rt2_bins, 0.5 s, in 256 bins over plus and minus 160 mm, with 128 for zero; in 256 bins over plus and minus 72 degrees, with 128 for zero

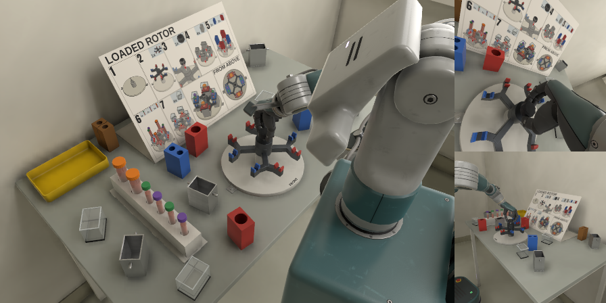R 343 -392 909, 0 1 -100, 74 -67 -1, 26, tips 14 26 124, 23 68 125, 5 66 125, -10 42 56, -22 42 51. Base. Camera 74 310 1583, 34 -62 -71, -88 -48 -1

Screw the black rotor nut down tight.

0 129 127 128 127 128 58 184 125 110 133 129 137 130 128 136 130 128 128 128 128 128 128 128 128 128
